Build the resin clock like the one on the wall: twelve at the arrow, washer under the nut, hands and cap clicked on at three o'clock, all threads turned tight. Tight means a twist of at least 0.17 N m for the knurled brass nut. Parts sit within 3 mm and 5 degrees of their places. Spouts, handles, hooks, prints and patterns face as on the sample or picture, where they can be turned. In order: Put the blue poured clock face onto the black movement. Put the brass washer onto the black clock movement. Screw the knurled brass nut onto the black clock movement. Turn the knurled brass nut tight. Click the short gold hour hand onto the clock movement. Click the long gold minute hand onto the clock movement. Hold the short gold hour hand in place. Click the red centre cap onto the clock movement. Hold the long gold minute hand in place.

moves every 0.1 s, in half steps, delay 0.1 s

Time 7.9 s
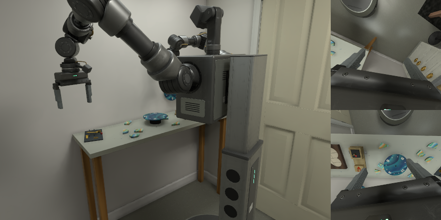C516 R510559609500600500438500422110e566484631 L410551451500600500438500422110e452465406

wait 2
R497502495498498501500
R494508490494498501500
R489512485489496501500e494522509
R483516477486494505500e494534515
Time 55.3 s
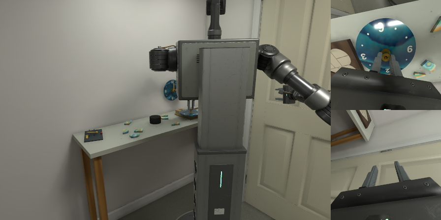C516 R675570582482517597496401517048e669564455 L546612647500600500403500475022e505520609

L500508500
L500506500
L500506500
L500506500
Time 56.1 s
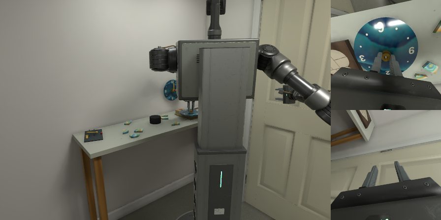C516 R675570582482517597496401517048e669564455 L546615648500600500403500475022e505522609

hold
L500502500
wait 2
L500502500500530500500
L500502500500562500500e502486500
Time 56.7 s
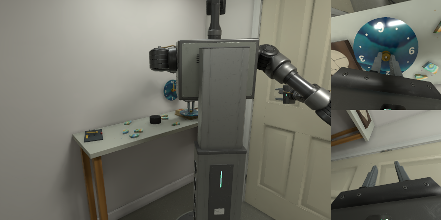C516 R675570582482517597496401517048e669564455 L546615648500600500403500475022e506522608

L500502500500590500500
L500502500500606500500e510470502
L500502500500614500500
L498502500500612500500e506480501
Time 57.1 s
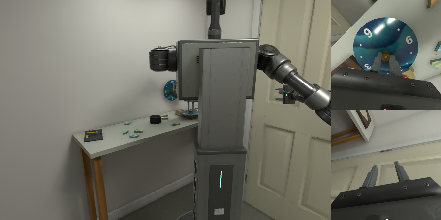C516 R675570582482517597496401517048e669564455 L546615648500600500404500529022e507518609

L498502500500586500500
L498502500500560500500
L500502500500544500500e502502500
L500502500500540500500
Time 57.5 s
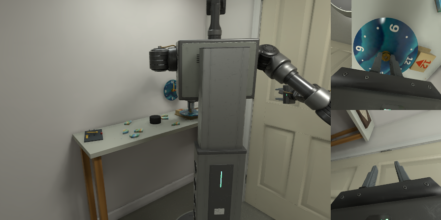C516 R675570582482517597496401517048e669564455 L546615647500600500439500579022e508515609

L500502500500536500500
L500502500500542500500e498506500
L500502500502568500500
L500502502500590500500e502504500
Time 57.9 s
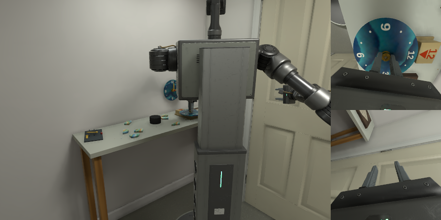C516 R675570582482517597496401517048e669564455 L546615647500600500464500593022e508515609

L500502502500582502500e505506497
L500502502502558500500
L500502500502544500500
L498502500500538500500
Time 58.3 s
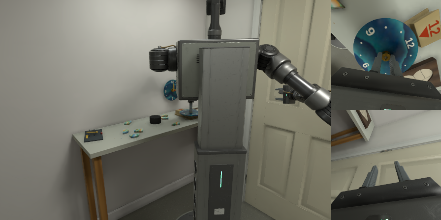C516 R675570582482517597496401517048e669564455 L546615648500600500516500599022e508515609

L500502500500538500500e498506500
L500502500500542500500
L500502500500568500500e500504500
L500502500502592500500e500500502
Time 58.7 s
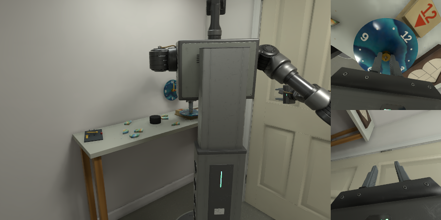C516 R675570582482517597496401517048e669564455 L546615647500600500543500591022e508515609

L500502502502582500500e498506501
L500502502500558500500
L500502502500544500500
L500502502500538500500
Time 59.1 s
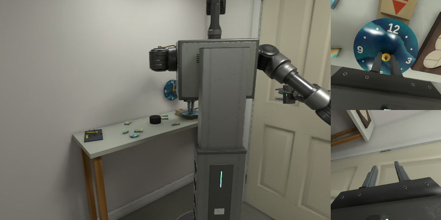C516 R675570582482517597496401517048e669564455 L546615647500600500583500556022e508515609

L500502502500538500500e500502500
L500502502502542500500
L500502502502568500500e498504501
L500502502500592500500e500504500
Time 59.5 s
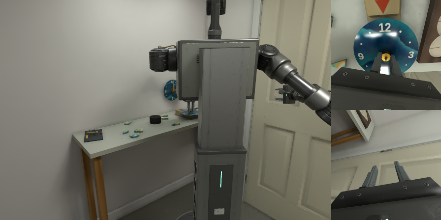C516 R675570582482517597496401517048e669564455 L546615647500600500595500531022e508515609

L500502502500582500500
L500502502500558500500e500504500
L501502502500542500500
L501502502500538500500
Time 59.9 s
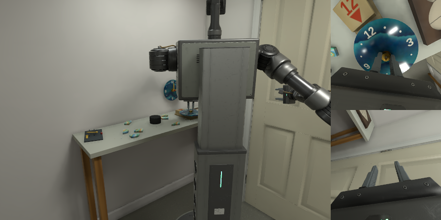C516 R675570582482517597496401517048e669564455 L546615647500600500597500476022e508515609

L501502502502538500500e502500500
L501502502502544500500
L501502502500568500500e500506500
L501502502500596500500e502504500
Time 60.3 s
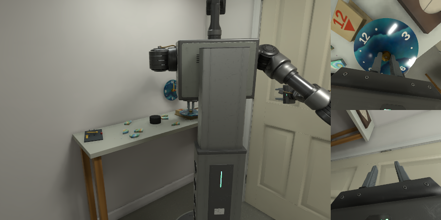C516 R675570582482517597496401517048e669564455 L546615647500600500585500448022e508515609

L501502502500612500500e502504500
L502502500502618500500e500502502
L502502500502616500500e498500500
L502502500500618500500e502502500
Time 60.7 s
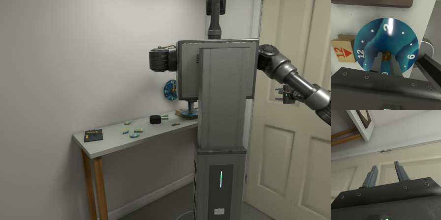C516 R675570582482517597496401517048e669564455 L546615647500600500535500407022e508515609

L502502500500616500500e501506502
L502502500500616500500
L502502500502602500500
L500500500502584500500
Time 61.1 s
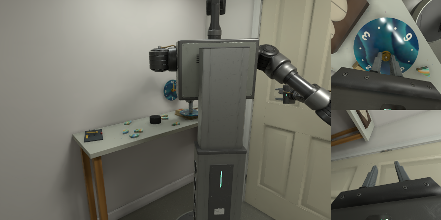C516 R675570582482517597496401517048e669564455 L546615648500600500457500410022e508515609

L500500500500548500500
L500502500500520500500
hold
hold
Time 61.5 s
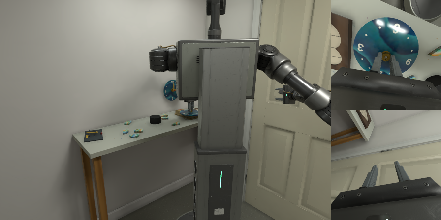C516 R675570582482517597496401517048e669564455 L546615648500600500426500433022e509512609

hold
L500502500500498500511
hold
hold
hold
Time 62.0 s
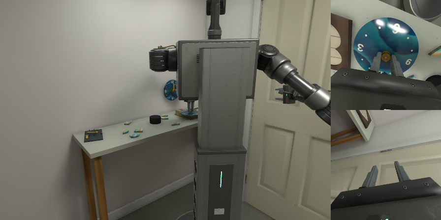C516 R675570582482517597496401517048e669564455 L546616647500600500426500433033e510512608

L500500500500484500500
L500500500500458500500
L500500500500428500500
L498500500500406500500
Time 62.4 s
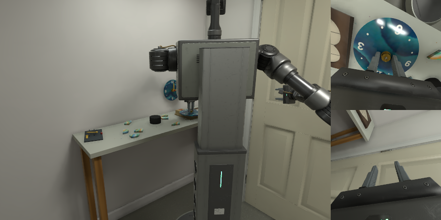C516 R675570582482517597496401517048e669564455 L546616648500600500440500420033e509514609

L498500500500392500500
L498500500500388500500
L500500500500388500500
L500500500500388500500
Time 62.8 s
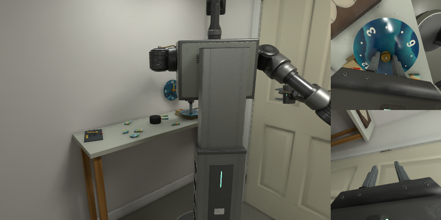C516 R675570582482517597496401517048e669564455 L546616648500600500509500400033e507519609

L500500500500388500500
L500500500500388500500
L500500500502388500500e498514500
L500500500502388500500e498504500
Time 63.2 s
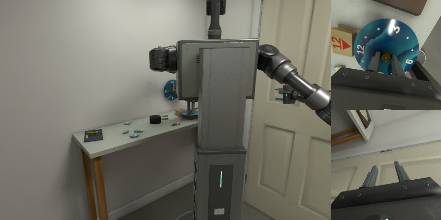C516 R675570582482517597496401517048e669564455 L546616648500600499571500429033e506523608

L500500500500386500500e499498498
L500498500500388500500
L500500500500388500500e500502498
L500500500500388500500e500498498
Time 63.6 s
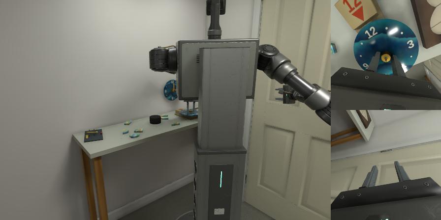C516 R675570582482517597496401517048e669564455 L546615648500600500600500509033e506524608

L500500500500386500500e500496498
L500500500500388500500e500500498
L500500500500386500500e499500498
L500500500500386500500e500498500
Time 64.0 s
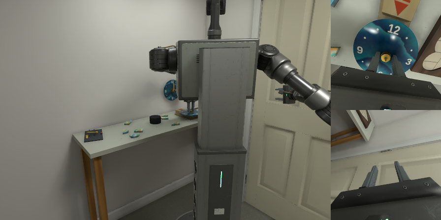C516 R675570582482517597496401517048e669564455 L546616648500600500571500570033e506524608

L500500500500386500500e500498500
L500500500500388500500e500500498
L500498500500388500500e500500498
L500500500500386500500e500500498
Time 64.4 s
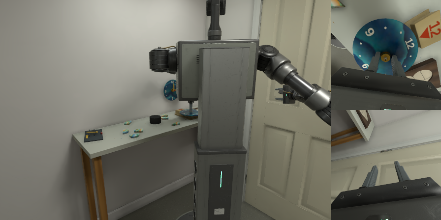C516 R675570582482517597496401517048e669564455 L546616648500600500491500600033e506524608

L500500498500386500500e498502500
L500500500500388500500e498500500
L498500500500386500500e498498500
L500500500502388500500
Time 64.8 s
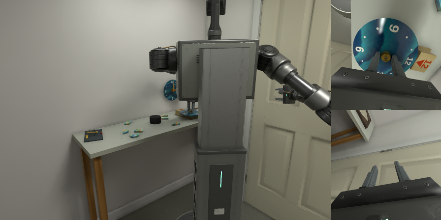C516 R675570582482517597496401517048e670564455 L546616648500600499430500571033e506524608

L500500500502396500500
L498502500500410498500
L498500500500436498500e494506501
L498500500500470500500
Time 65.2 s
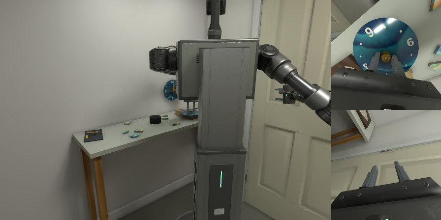C516 R675570582482517597496401517048e669564455 L546616648500600500400500501033e505527608

L500498500500492500500
hold
hold
L500500500500500500467
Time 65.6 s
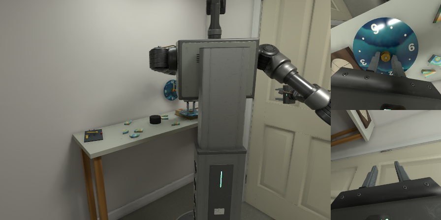C516 R675570582482517597496401517048e669564455 L546616648500600500400500493033e505526608

hold
hold
hold
L500500500500506500500
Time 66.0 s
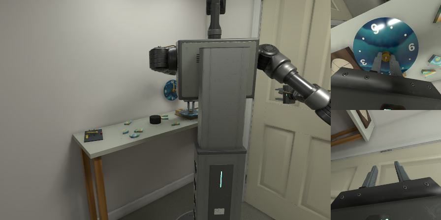C516 R675570582482517597496401517048e669564455 L546616648500600500400500493022e505526608

L500500500500530500500
L500500500500560500500e505478505
L500500500500590500500
L498500500500610502500
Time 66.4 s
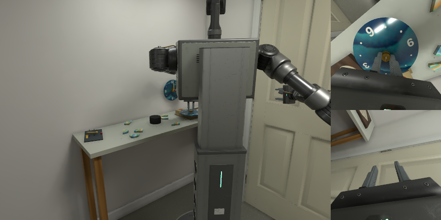C516 R675570582482517597496401517048e669564455 L546616648500600500402500520022e506525608

L498500500500618502500
L500500500500620500500
L500500500500620500500
L500500500500620500500
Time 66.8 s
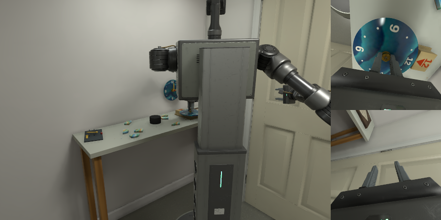C516 R675570582482517597496401517048e669564455 L546616648500600500447500585022e507520609

L500500500500620500500
L500500500500620500500e506484499
L500500500502618500500e501494502
L500500500502618500500e500498502
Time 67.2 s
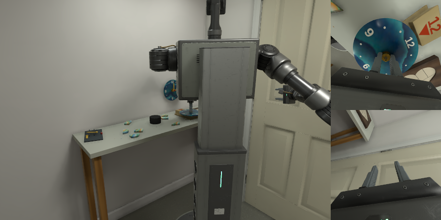C516 R675570582482517597496401517048e669564455 L546616647500600500528500596022e508515609

L500500500500618500500e503500503
L500500500500620500500e500502500
L500500500500620500500e500502500
L500500502500618500500e500500498
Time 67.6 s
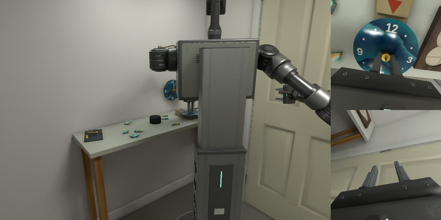C516 R675570582482517597496401517048e669564455 L546616647500600500589500545022e508515609

L500500502502620500500e498498500
L500500502502620500500e500498502
L500500502500620500500e500498498
L502500500500620500500e502502500
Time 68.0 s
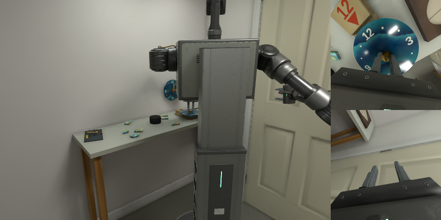C516 R675570582482517597496401517048e669564455 L546616647500600500593500464022e508515609

L502500500500620500500e500502498
L502500500500620500500e502502500
L500500500500620500500e500496498
L500498500502620500500e498498501
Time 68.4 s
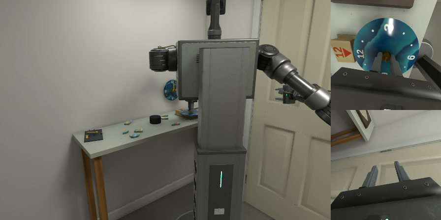C516 R675570582482517597496401517048e669564455 L546616647500600500527500404022e508515609

L500498500502620500500e496502501
L500500500500618500500e501502502
L500500500500604500500
L500498500500582500500
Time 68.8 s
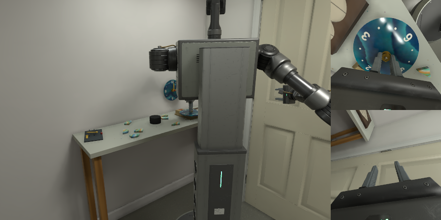C516 R675570582482517597496401517048e669564455 L546616648500600500457500410022e508515609

L500498500500550500500
hold
hold
hold
